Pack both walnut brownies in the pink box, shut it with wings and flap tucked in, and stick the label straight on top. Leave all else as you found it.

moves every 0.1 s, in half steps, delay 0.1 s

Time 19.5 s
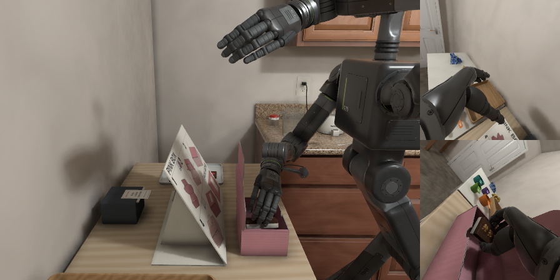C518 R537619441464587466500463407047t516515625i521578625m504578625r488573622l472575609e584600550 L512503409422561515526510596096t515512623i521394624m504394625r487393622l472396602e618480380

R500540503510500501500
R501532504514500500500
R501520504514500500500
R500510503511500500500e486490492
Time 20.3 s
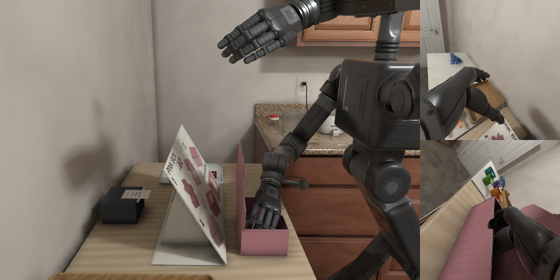C518 R537629441463590476500474403047t515516625i521578625m504578625r488573622l472575609e583599548 L512503409422561515526510596096t515512623i521394624m504394625r487393622l472396602e618480380

Rt500498500i500501500m500501500l500502500
Rt500498500i500502500m500502500r500502500l500503500
Rt500497500i500502500m500502500r500503500l500503500
Rt500497500i500503500m500503500r500504500l500504500
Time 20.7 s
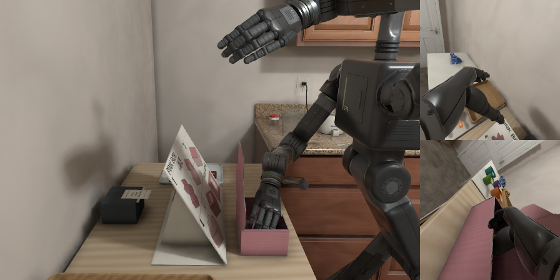C518 R537629442463590476500474403051t515514625i521580625m504580626r487574622l472577609e583599548 L512503409422561515526510596096t515512623i521394624m504394625r487393622l472396602e618480380

Rm500503500
Ri500501500l500501500
hold
hold
R500492503
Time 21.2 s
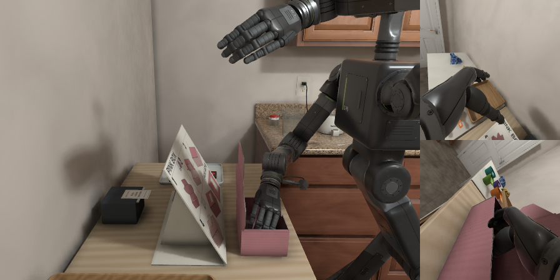C518 R537629442463590476500474403057t515511625i521582625m504583626r487578622l472580609e583599548 L512503409422561515526510596096t515512623i521394624m504394625r487393622l472396602e618480380

R501484504
R501466504
R501450507t500499500r500503500l500503500
R501430510r500506500l501505500
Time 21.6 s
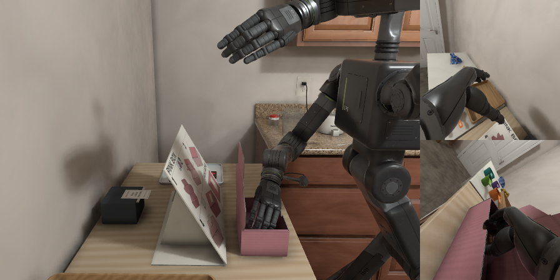C518 R537623442463590476500474403057t515511625i521582625m504583626r487579622l472581609e581598548 L512503409422561515526510596096t515512623i521394624m504394625r487393622l472396602e618480380

R501420518t501500500m500499500
R504418535t500501500
R507428558501502499500t500498500i500503501m500502500r500503500l500504500
R510442583503502500500t500493500i500507501m500507500r500507500l500506499
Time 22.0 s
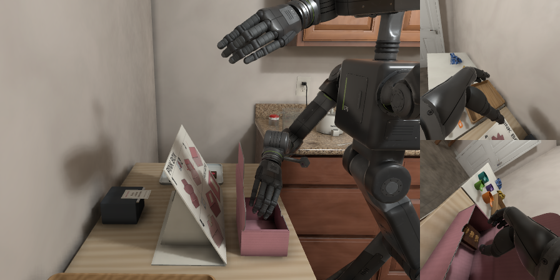C518 R538610447463590476500474403057t515510625i521582625m504583626r487584622l473585609e578596551 L512503409422561515526510596096t515512623i521394624m504394625r487393622l472396602e618480380

R513456603i500506500
R515464616503500500500t500496500l500503499
R515468619
R512470619504500499500
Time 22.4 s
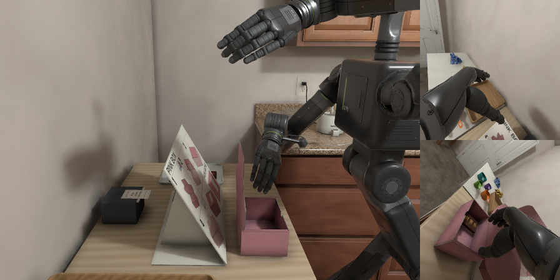C518 R541600470463590477499475403070t515504625i521589625m504590626r487590622l472591608e579594571 L512503409422561515526510596096t515512623i521394624m504394625r487393622l472396602e618480380

R506476619
R495482619504500499500
R485490620507502499500e530468597
R475496619507502499500e533464592
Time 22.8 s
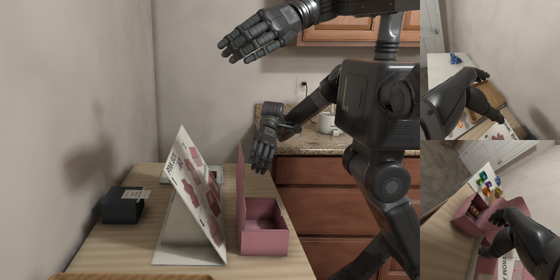C518 R541597490463591480499478403071t515504625i521589625m504590626r487590622l472592608e582590587 L512503409422561515526510596096t515512623i521394624m504394625r487393622l472396602e618480380

R465502615e533462583
R450504608504500499500
R438506602
R425508595503502500500
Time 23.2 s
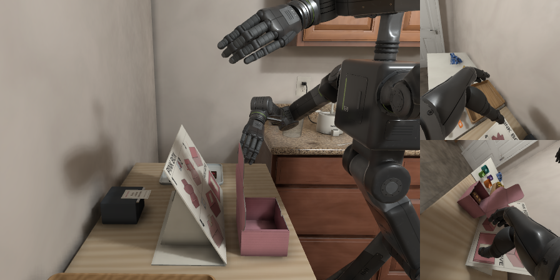C518 R531597514464592483498481402071t515504625i521589625m504590626r487590622l472592608e589581606 L512503409422561515526510596096t515512623i521394624m504394625r487393622l472396602e618480380

R418510591
R415510588
R415510588503500500500
R413512580506500500500
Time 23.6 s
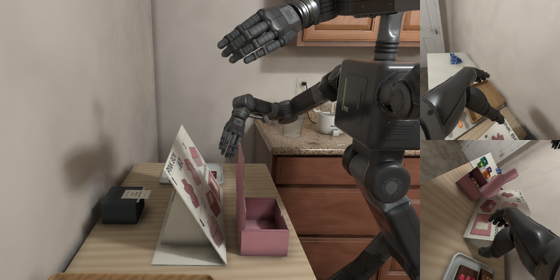C518 R517599530464592484497482402071t515504625i521589625m504590626r487590622l472592608e589577610 L512503409422561515526510596096t515512623i521394624m504394625r487393622l472396602e618480380

R408516570507502501500
R401522554511504500500
R397526539517506500500
R398526526520506500500
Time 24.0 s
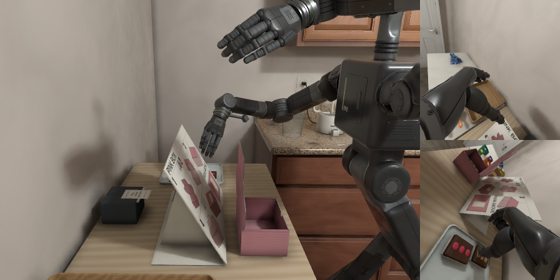C518 R498603543464593489496487401071t515504625i521589625m504590626r487590622l472592608e583574607 L512503409422561515526510596096t515512623i521394624m504394625r487393622l472396602e618480380

R407524517520506500500
R431518510516504501500
R455512506511502500500
R479506504507502501500
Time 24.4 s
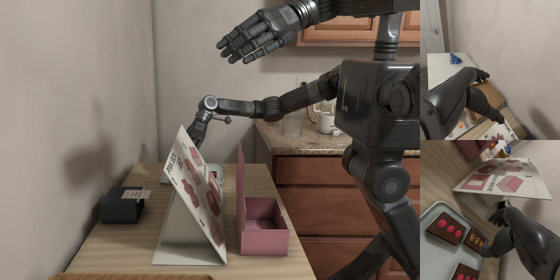C518 R481608547464593501493498400071t515504625i521589625m504590626r487590622l472592608e570570596 L511503409422561515526510596096t515512623i521394624m504394625r487393622l472396602e618480380

hold
hold
hold
hold
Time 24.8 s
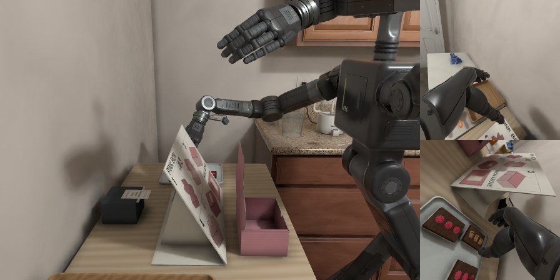C518 R479609547464593503492501400071t515504625i521589625m504590626r487590622l472592608e568569593 L511503409422561515526510596096t515512623i521394624m504394625r487393622l472396602e618480380

hold
hold
R504496499
R504496499
hold
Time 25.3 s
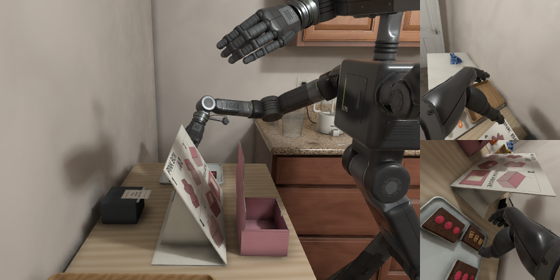C518 R480609547464593503492501400071t515504625i521589625m504590626r487590622l472592608e568570593 L511503409422561515526510596096t515512623i521394624m504394625r487393622l472396602e618480380

hold
R499510501497500500500t500501500i500499500r500498500l500498501
R493522501494500500500t500505500i500497500m500498500
R484540504490500501500t500502500i500498500
R479552507487500501500t500503500i500498500r500499500
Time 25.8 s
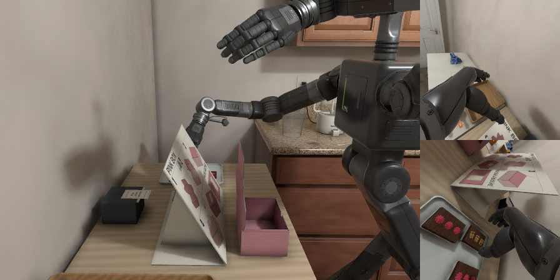C518 R478612547464593501492498400066t515506625i521587625m504589626r487589622l472590609e568571591 L511503409422561515526510596096t515512623i521394624m504394625r487393622l472396602e618480380

R477560509487500501500t500499500i499500500
R479558504490500501500
R482550501t500499500i500501500
R484540499
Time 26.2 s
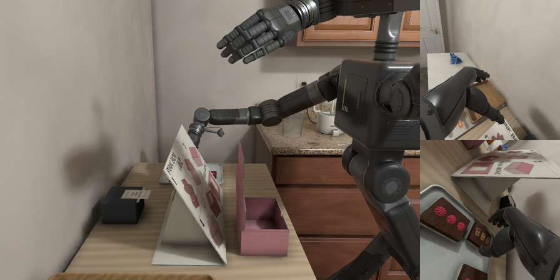C518 R474622548463593494492491401066t515506625i521587625m504588626r487588622l472590609e566573586 L511503409422561515526510596096t515512623i521394624m504394625r487393622l472396602e618480380

R490528499499500501500
R494518500
R497508500
R500502500
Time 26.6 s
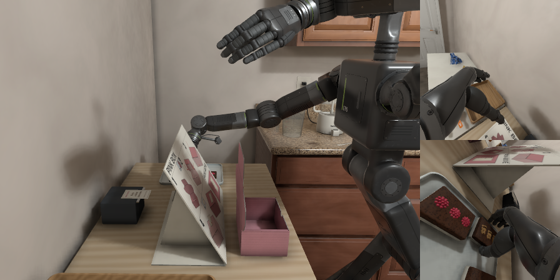C518 R471629547463593493492489401066t515506625i521588625m504588626r487588622l472590609e563573579 L511503409422561515526510596096t515512623i521394624m504394625r487393622l472396602e618480380

hold
Rt500502500i500497500m500497500r500498500l500498500
Rt500504500i500495500m500495500r500495500l500495500
Rt500504500i500495500m500495500l500495500
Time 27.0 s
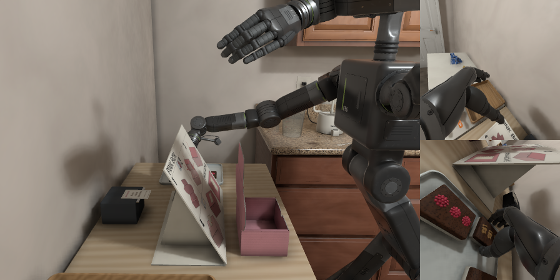C518 R471629547463593493492489401065t515507625i521587625m504587626r487588622l472589609e563573579 L511503409422561515526510596096t515512623i521394624m504394625r487393622l472396602e619480380

Rt500504500i500495500m500495500r500495500l500496500
Rt500501500i500499500m500500499r500494500l500496500
Rt500505500i500498500m500499500
Rt500510500i500496500m500498500
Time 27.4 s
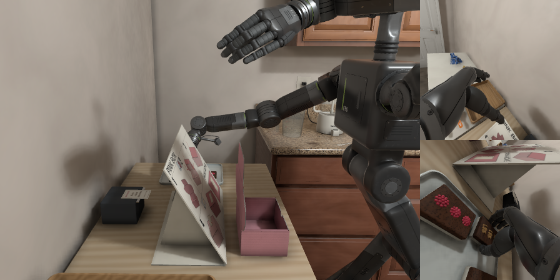C518 R471630547463593493492489401058t515509625i521582625m504583625r488580622l472581609e563573579 L511503409422561515526510596096t515512623i521394624m504394625r487393622l472396602e618480380

Rt500511499i500495500m500498500
Rt501511499i500493499m500495499r500499500l500498500
Rt501511499i500492499m500494499r500497500l500496500
Ri500491499m500493499r500496500
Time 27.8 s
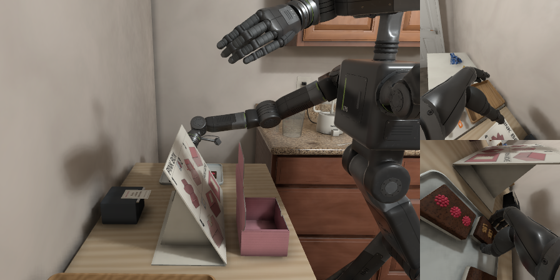C518 R471630547463593493492489401052t515513625i521580625m504581625r488577622l472579609e563573579 L511503409422561515526510596096t515512623i521394624m504394625r487393622l472396602e618480380

Rt500511499
Rl500499500
hold
Rt500509499i500496500m500497500
Rt500506499i500497500m500498500
R501496504t500503500i500498500m500499500
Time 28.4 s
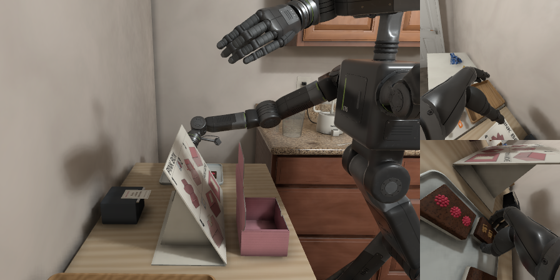C518 R471630547463593493492489401049t515515624i521578625m504579625r488574622l472576609e563573579 L511503409422561515526510596096t515512623i521394624m504394625r487393622l472396602e619480380

Rt500501500i500499500
Rt500501500m500499500
Rt500501500
Ri499500500
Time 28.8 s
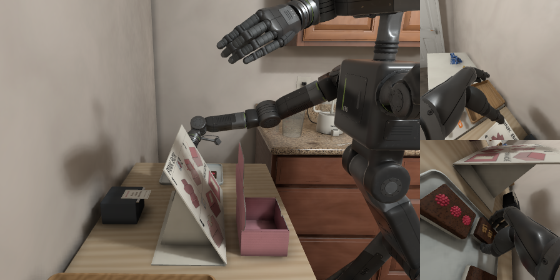C518 R471629548463593493492489401050t515513625i521578625m504579626r488574622l472576609e563572579 L511503409422561515526510596096t515512623i521394624m504394625r487393622l472396602e619480380

Rt500501500
R501492501t500504500i500498500
R503486500t500506500i500497500
R504470501t500507499i500495499m500497499r500498500l500498500
R508452503t500507499m500496499
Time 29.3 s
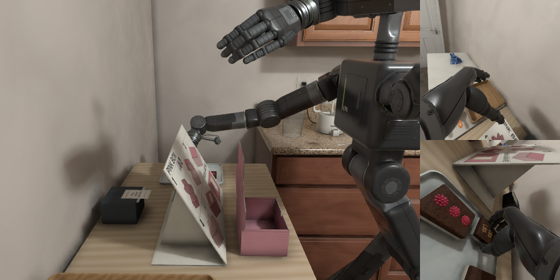C518 R471628547463593493492489401050t515514625i521579625m504579626r488574622l472576609e563572580 L511503409422561515526510596096t515512623i521394624m504394625r487393622l472396602e619480380

R514430506i500495500
R521410507503498500500i500496500e514482551
R531402508e517478557
R541400504e521480558
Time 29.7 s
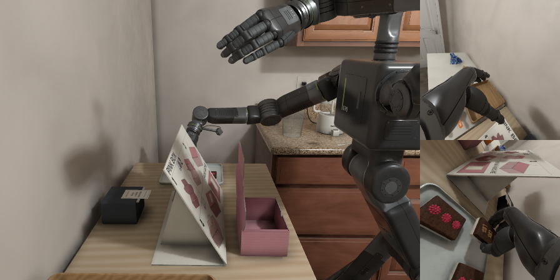C518 R473616548463593494493490401049t516514624i521577625m504578625r488572622l472575609e566571587 L511503409422561515526510596096t515512623i521394624m504394625r487393622l472396602e619480380

R558416496
R572434484501498499500
R588458471
R602478460
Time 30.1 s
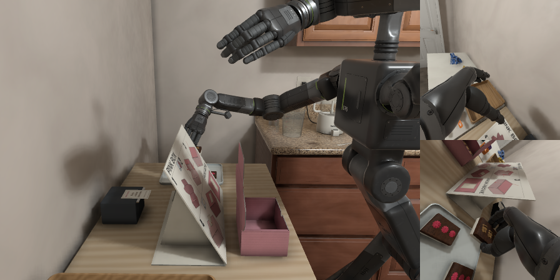C518 R484600547463593495493491401048t516514624i521577625m504578625r488572622l472575609e571569599 L511503409422561515526510596096t515512623i521394624m504394625r487393622l472396602e618480380

R609494453
R613498449
R613498449
R613498449
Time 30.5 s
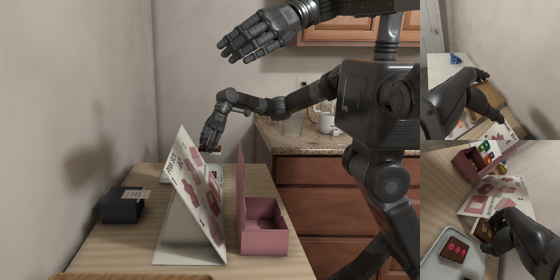C518 R507597537463593495494492401048t516514624i521577625m504578625r488572622l472575609e584573609 L511503409422561515526510596096t515512623i521394624m504394625r487393622l472396602e618480380

R607500443
R597502436500498500500
R583504422503498500500
R569506411
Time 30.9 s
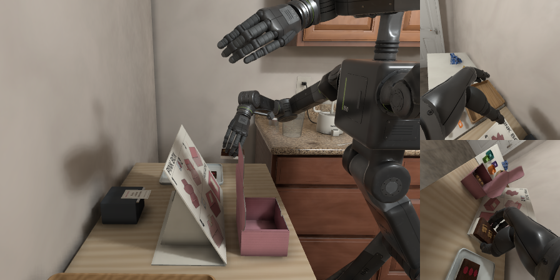C518 R525598527463593495494492400048t516515624i521577625m504578625r488572622l472575609e589575611 L512503409422561515526510596096t515512623i521394624m504394625r487393622l472396602e618480380

R559510398503498500500
R549512391503496500500
R545512387504496499500
R545512387504496499500
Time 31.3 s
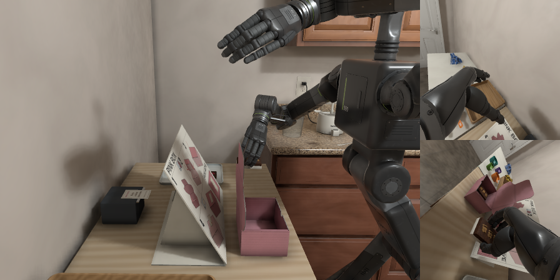C518 R537600508463593497495494400048t516515624i521577625m504578625r488572622l472575609e584582600 L512503409422561515526510596096t515512623i521394624m504394625r487393622l472396602e618480380

R541512388
R532512388503498500500t499506500
R515512391503498500500
R494512393503496500500
